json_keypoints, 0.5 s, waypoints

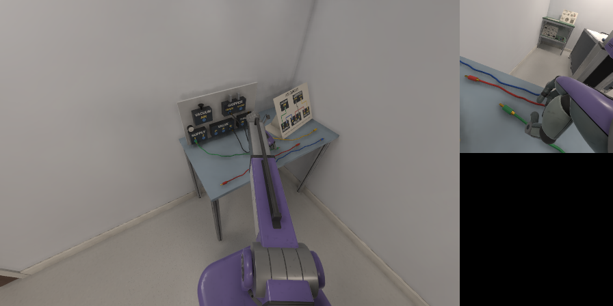R 633 -384 62, 12 -39 -91, -99 -12 -8, 6, tips 17 30 104, 18 66 105, 6 36 87, -8 31 78, -18 32 70. Base. Camera 31 140 775, 65 -26 -72, -37 -93 0
{"arm": {"points": [618.7, -336.6, 171.5, 645.7, -382.1, 63.0, 619.8, -385.2, 61.0], "thumb": [17.2, 29.6, 103.9], "index": [17.7, 65.7, 105.3], "middle": [5.9, 35.8, 86.6], "ring": [-8.4, 31.1, 78.2], "little": [-18.0, 32.0, 69.8]}, "base": [0.0, 0.0, 0.000]}

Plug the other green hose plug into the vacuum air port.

{"arm": {"points": [639.5, -365.5, 149.3, 662.0, -413.7, 40.9, 635.9, -414.4, 38.9], "index": [17.6, 65.6, 105.2], "middle": [5.7, 36.1, 87.0], "ring": [-8.3, 30.7, 77.2], "little": [-17.7, 32.2, 70.3]}}
